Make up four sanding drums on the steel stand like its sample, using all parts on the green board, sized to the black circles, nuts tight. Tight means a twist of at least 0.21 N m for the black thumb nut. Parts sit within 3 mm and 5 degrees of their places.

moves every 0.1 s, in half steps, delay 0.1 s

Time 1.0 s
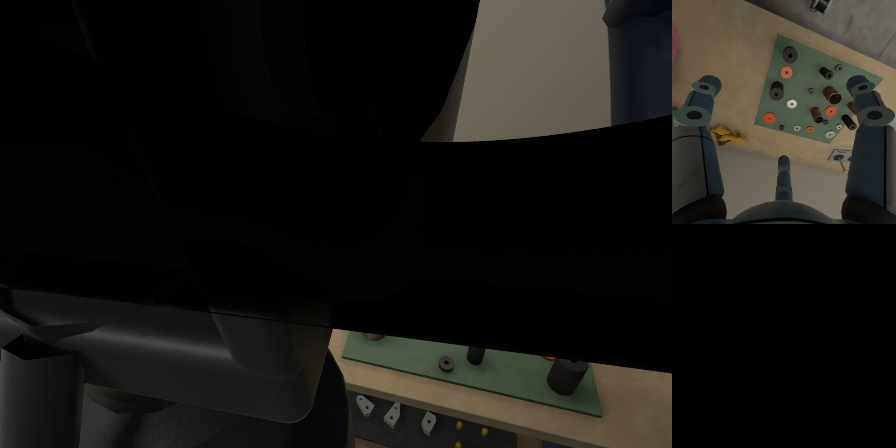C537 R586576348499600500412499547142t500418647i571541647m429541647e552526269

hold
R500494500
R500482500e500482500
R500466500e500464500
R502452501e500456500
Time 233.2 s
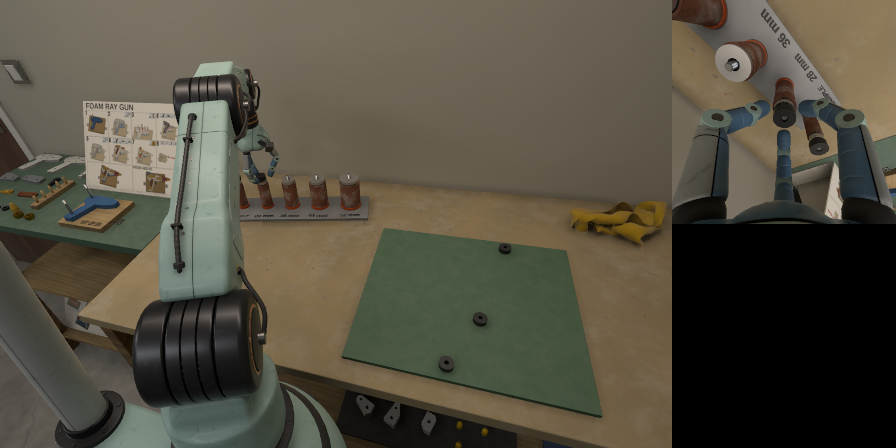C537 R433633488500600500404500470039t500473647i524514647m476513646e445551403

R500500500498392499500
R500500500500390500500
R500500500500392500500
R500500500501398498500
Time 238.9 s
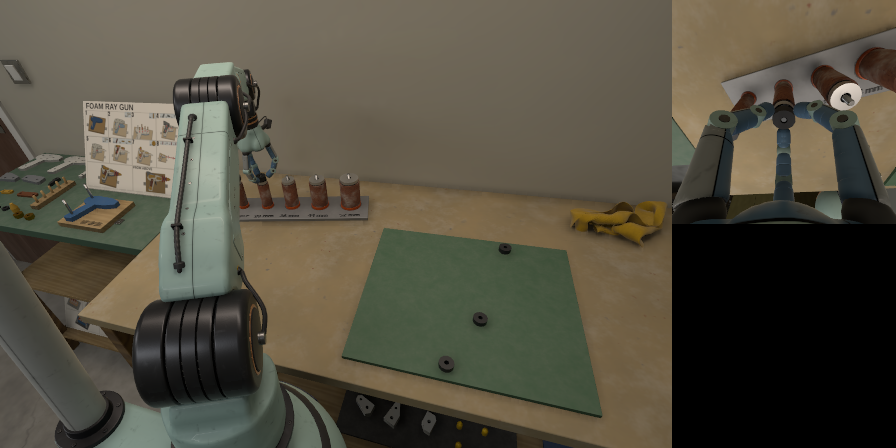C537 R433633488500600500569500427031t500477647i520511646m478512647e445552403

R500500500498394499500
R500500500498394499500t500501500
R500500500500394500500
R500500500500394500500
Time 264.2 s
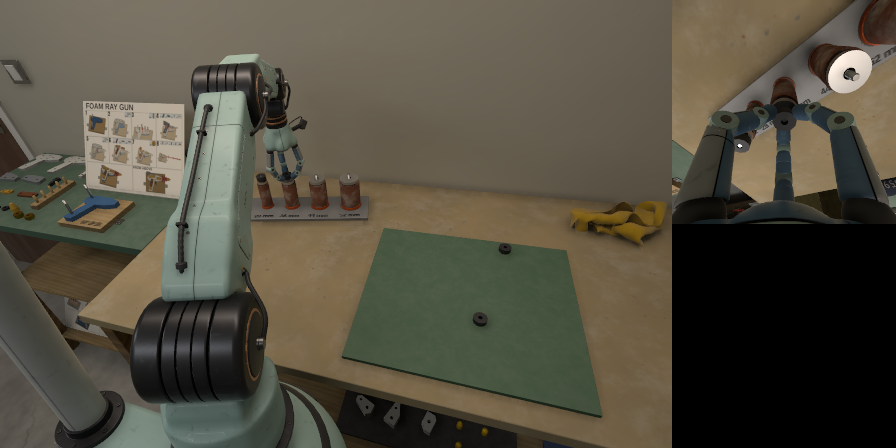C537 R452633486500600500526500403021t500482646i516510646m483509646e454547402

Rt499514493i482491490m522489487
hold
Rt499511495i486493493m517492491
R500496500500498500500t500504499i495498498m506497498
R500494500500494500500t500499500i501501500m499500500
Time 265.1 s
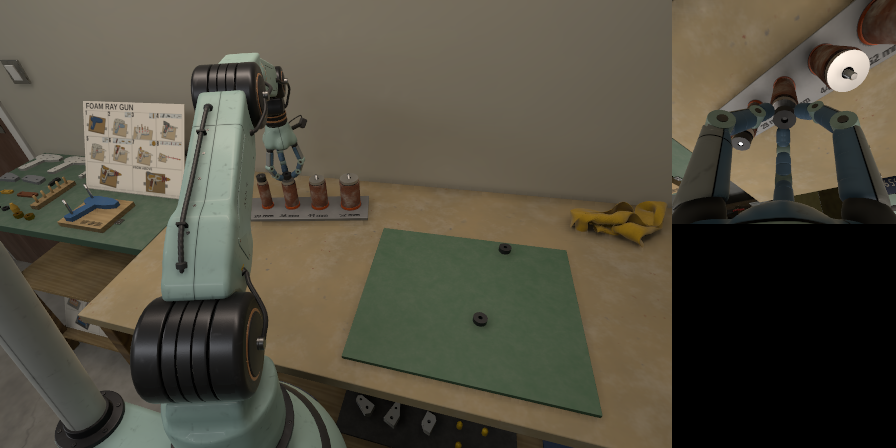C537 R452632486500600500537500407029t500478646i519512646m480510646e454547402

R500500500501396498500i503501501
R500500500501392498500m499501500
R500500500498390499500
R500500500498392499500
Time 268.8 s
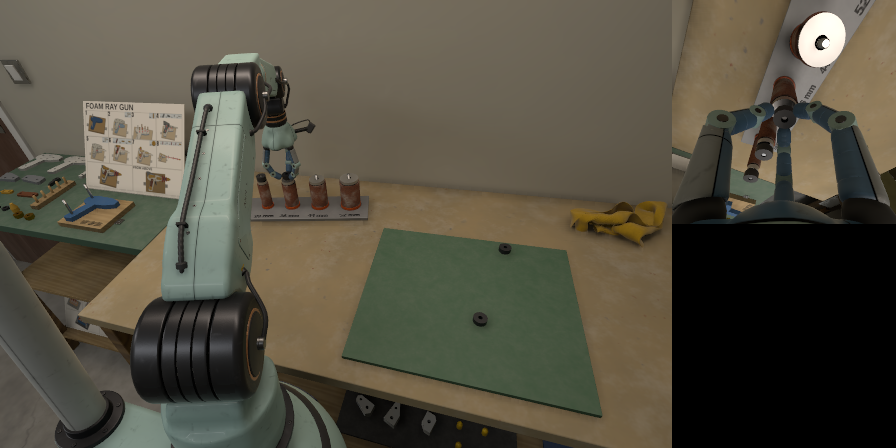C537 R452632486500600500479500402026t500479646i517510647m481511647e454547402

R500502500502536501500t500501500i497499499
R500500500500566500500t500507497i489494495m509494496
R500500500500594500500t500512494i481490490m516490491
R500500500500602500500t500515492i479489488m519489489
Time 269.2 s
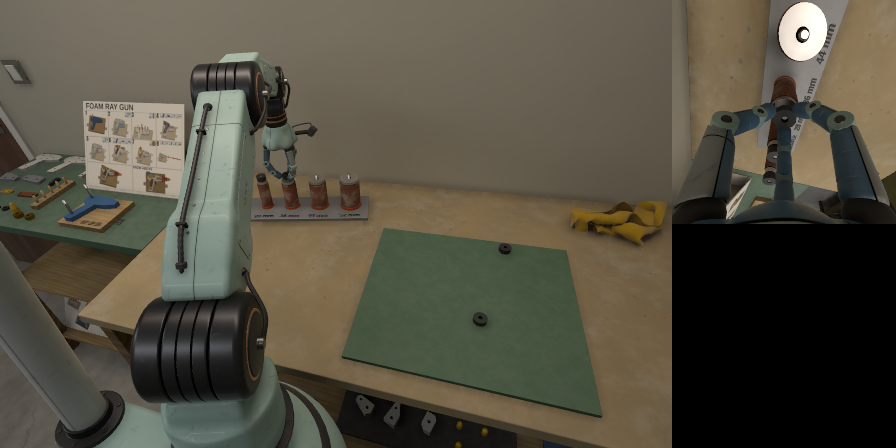C537 R452632486500600500450500414023t500481647i517509647m483510647e454547402

R500498500500604500500t500516492i477489487m519488488
R500498500500608500500
R499498502502606501500
R499498502502608501500m519489489
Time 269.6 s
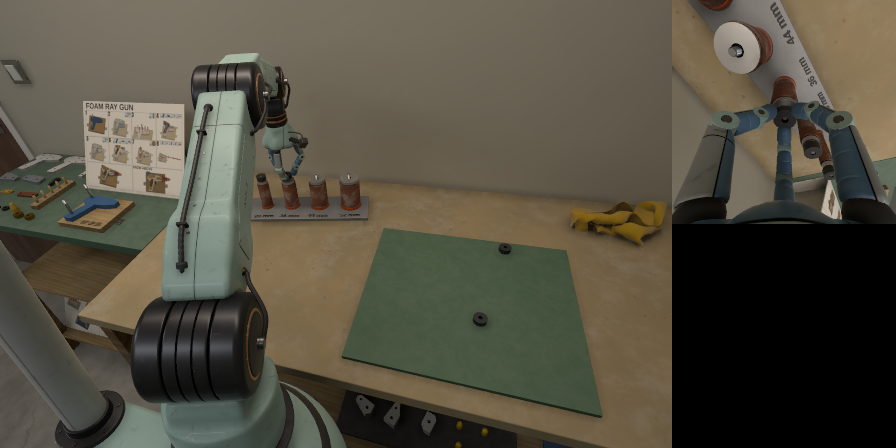C537 R452632486500600500403500475021t500482646i517509647m484509646e454547402

R499498502502608501500
R499498502500606500500
R499498502500606500500
R499498502502606501500
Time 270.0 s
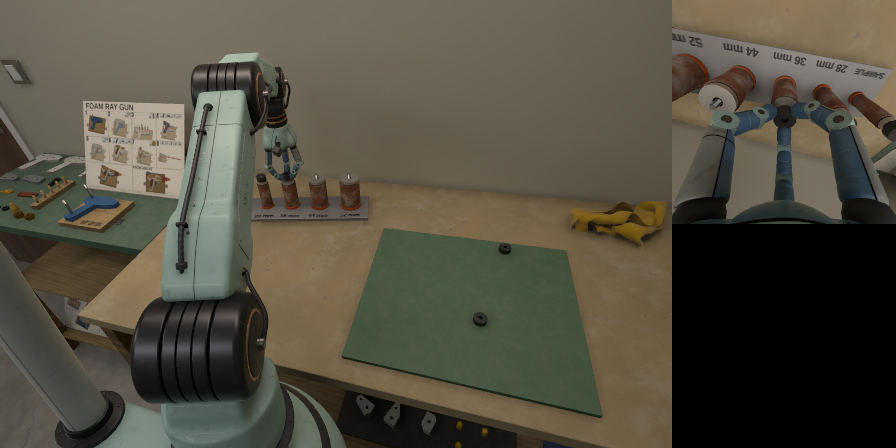C537 R452632485500600500416500554021t500482646i517508647m484509646e454547402

R499498502502608501500
R499498502502606501500
R498498503502606501500
R500498504500606500500
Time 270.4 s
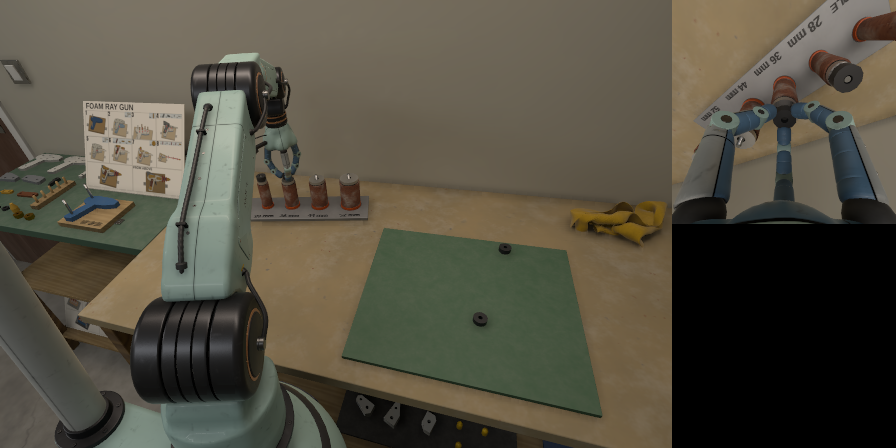C537 R452632485500600500481500598021t500482646i517508646m484509646e454547402

R501498503500608500500
R501498503503608499500
R501498503503606499500
R501498503502606501500
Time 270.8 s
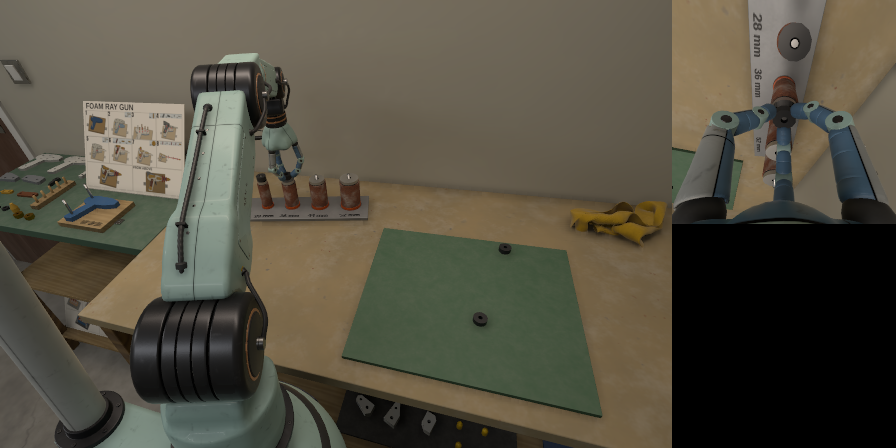C537 R452632485500600500558500582021t500482646i516508646m484509646e454547402

R501498503502606501500
R502498501500608500500
R502498501500608500500
R502498501502606501500
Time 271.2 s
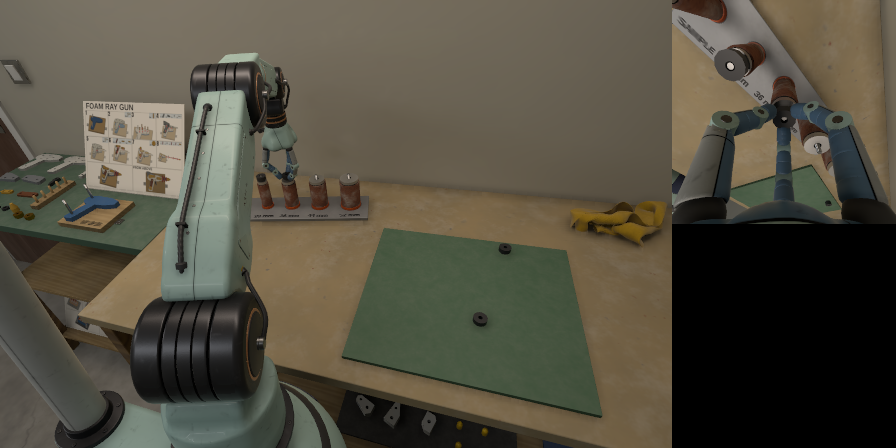C537 R452632485500600500599500514021t500482646i516508646m484509646e454547402

R502496501503608499500
R502496501500606500500
R502498501500608500500i478491488
R500498500500608500500
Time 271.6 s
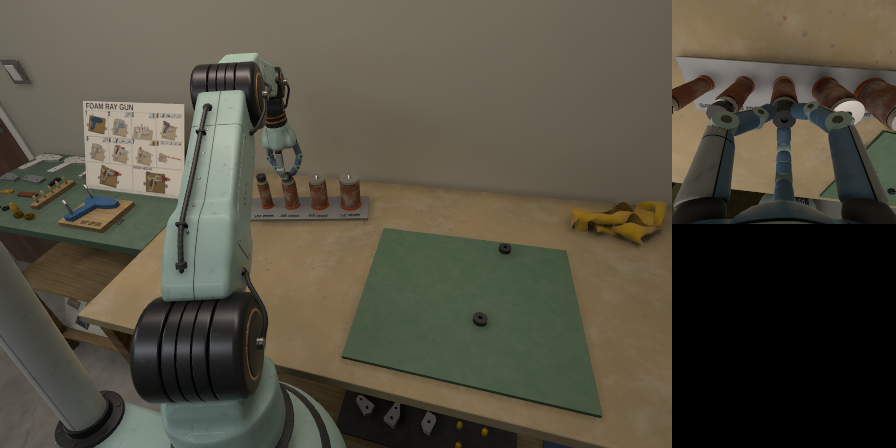C537 R452632486500600500579500438021t500482646i516508646m484509646e454547402

R500496500502600501500
R500498500500560500500
R500498500500520500500
hold
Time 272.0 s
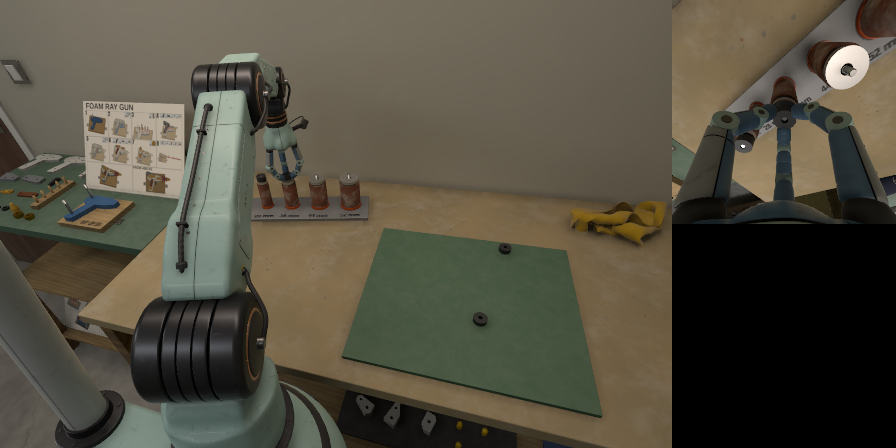C537 R452632486500600500523500403021t500482646i516509647m484509646e454547402

hold
hold
R500496500
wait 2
R500496500500498500500t500508496i488494494m510494495
R500498500500494500500t500499500i499500500m501500500
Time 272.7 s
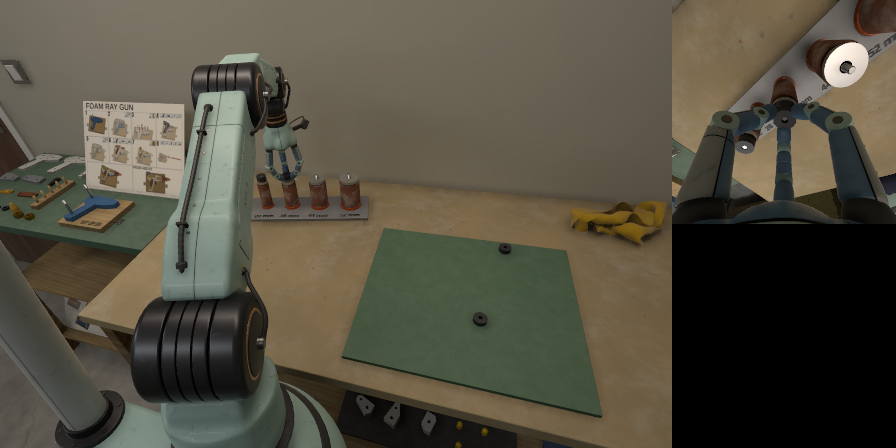C537 R452632486500600500522500402021t500482646i516509647m484509646e454547402

R500498500501490498500t500498500i502501500m498501500
R500498500501480498500t500496500i504502500m497502500
R500500500500444500500t500493500i507504499m494504499
R500500500498408499500i507503499
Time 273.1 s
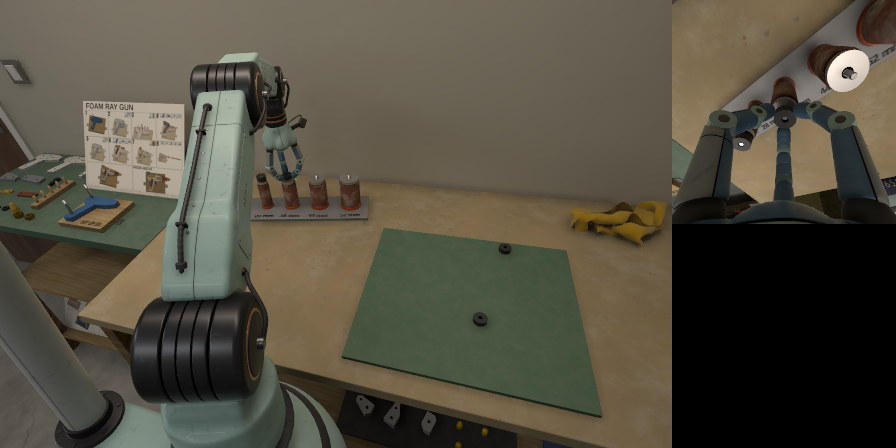C537 R452632486500600500536500407027t500479646i519511647m481511647e454547402

R501500498498394499500i504502500
R498500499500392500500m499501500
R500500500500390500500t500499500
R500500500498390499500
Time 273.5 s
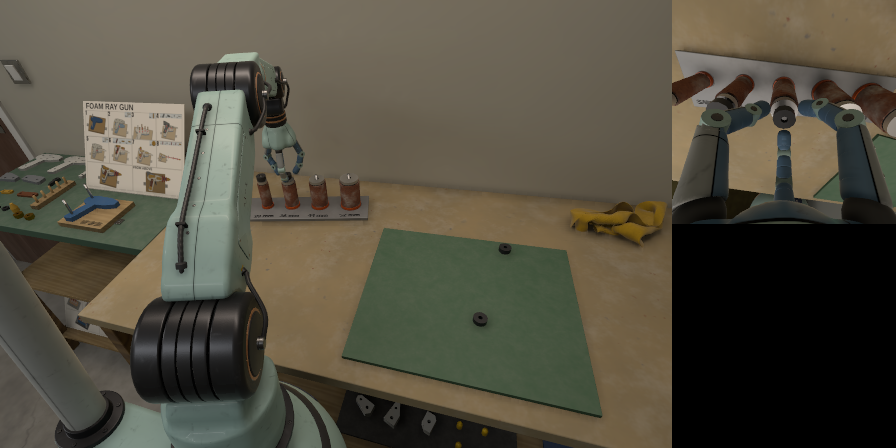C537 R452632486500600500592500461038t500474646i524514647m476514646e454547402

R500500500498392499500
R500500500500392500500
R500500500500394500500
R500500500498390499500
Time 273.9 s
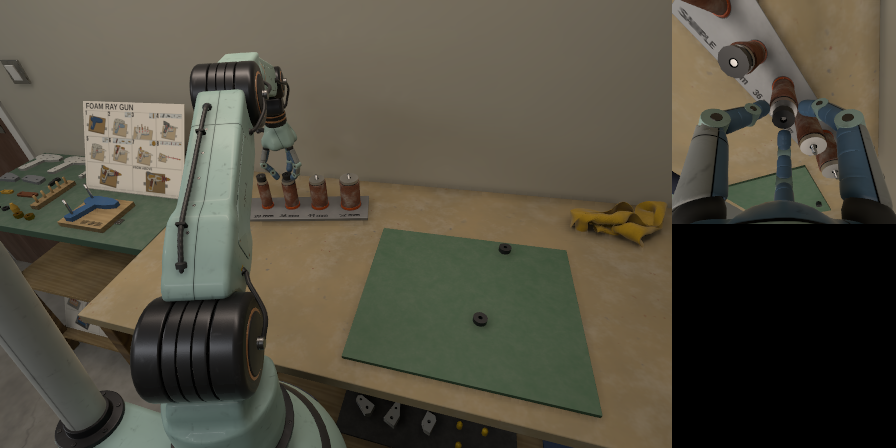C537 R452632486500600501591500541038t500473646i524514647m477514646e454547401

R500500500498392499500
R500500500498390499500
R502500501500392500500
R500500500500392500500
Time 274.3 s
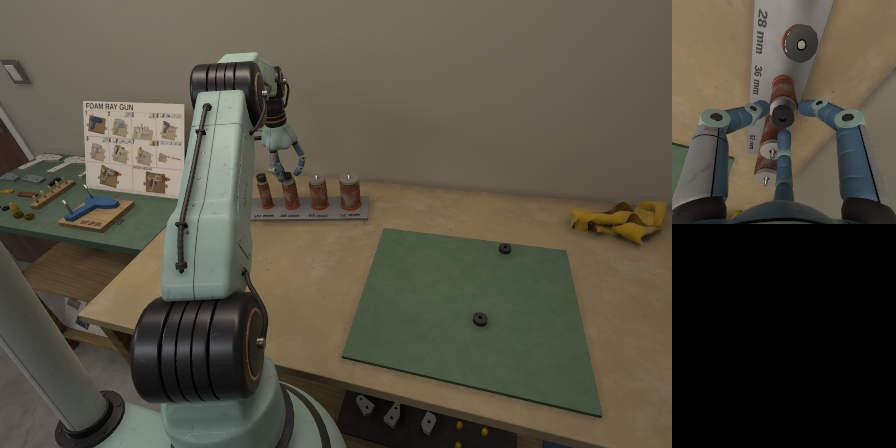C537 R452632486500600500532500595038t500473646i524514647m477514646e454547402

R500500500498390499500
R500500500498392499500
R500500500498390499500
R500500500500392500500
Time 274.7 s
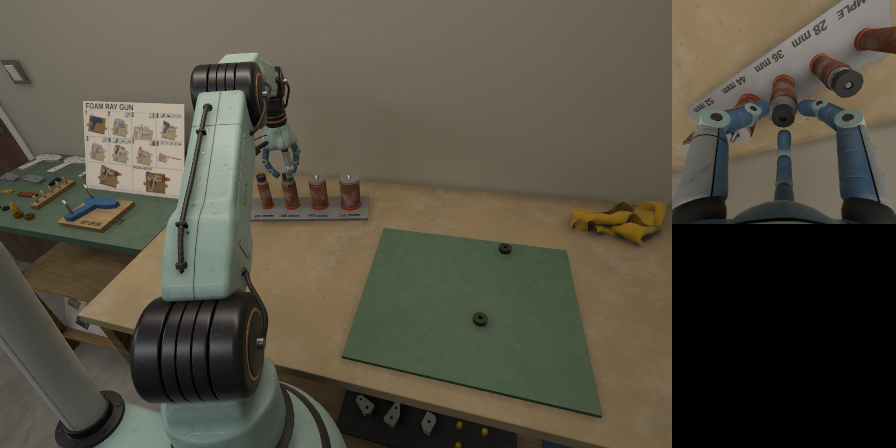C537 R452632486500600500452500587038t500473646i524514647m477514646e454547402

R500500500500390500500
R500500500498392499500
R500500500498392499500
R500500500500392500500
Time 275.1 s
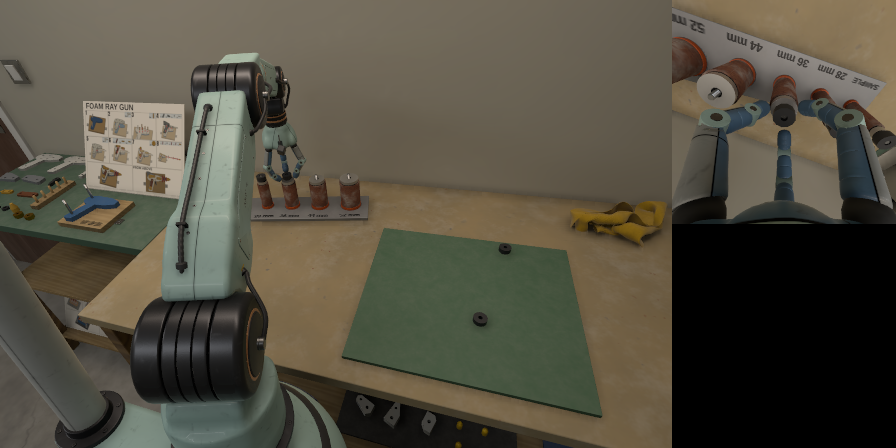C537 R452632486500600500403500523038t500473646i524514647m477514646e454547402

R500500500500392500500
R500500500500392500500
R500500500500390500500
R500500500501390498500
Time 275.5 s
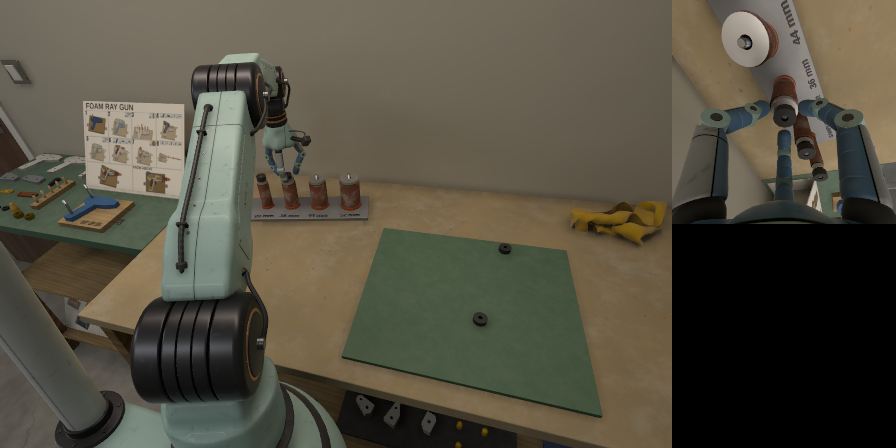C537 R452632486500600500417499444038t500473646i524514647m477514646e454547402

R500500500501392498500
R500500500498398499500
R500500500498438499500
R500500500
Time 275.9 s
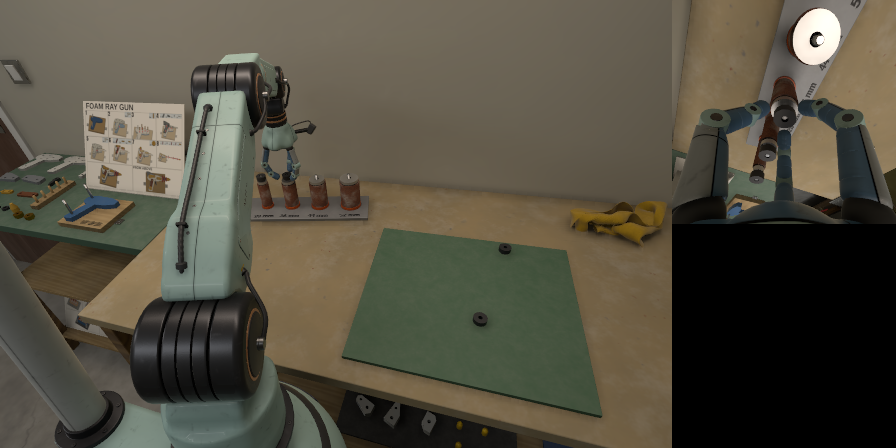C537 R452632486500600500479500402038t500473646i524514647m477514646e454547402

hold
hold
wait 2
R500502500
hold
